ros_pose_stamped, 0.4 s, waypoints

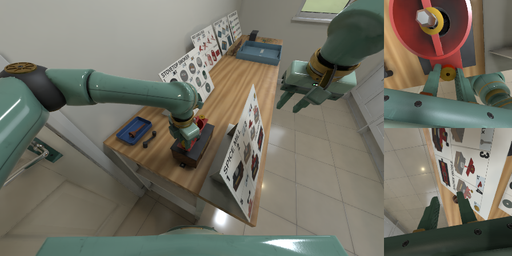R 416 -279 1170, 26 -10 -96, 38 92 0, 32. L 407 25 999, 0 -1 -100, -79 -61 0, 27. Base. Head 0 49. Camera 132 -1 1407, 65 0 -76, 0 -100 0
right_pose: {position: {x: 0.4164, y: -0.2785, z: 1.1700}, orientation: {x: 0.192, y: 0.971, z: -0.025, w: 0.139}}
right_gripper: {position: 0.0324}
left_pose: {position: {x: 0.4068, y: 0.0249, z: 0.9992}, orientation: {x: 0.897, y: -0.443, z: 0.004, w: 0.004}}
left_gripper: {position: 0.0266}
base: {forward: 0.0000, left: 0.0000, turn_left: 0.000}
head: {pan: -0.005, tilt: 0.862}

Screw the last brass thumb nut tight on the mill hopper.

right_pose: {position: {x: 0.4159, y: -0.2781, z: 1.1703}, orientation: {x: 0.192, y: 0.971, z: -0.026, w: 0.139}}
left_pose: {position: {x: 0.4073, y: 0.0256, z: 0.9987}, orientation: {x: 0.609, y: -0.793, z: 0.003, w: 0.000}}
left_gripper: {position: 0.0002}
base: {forward: 0.0001, left: 0.0000, turn_left: 0.000}
head: {pan: -0.003, tilt: 0.860}
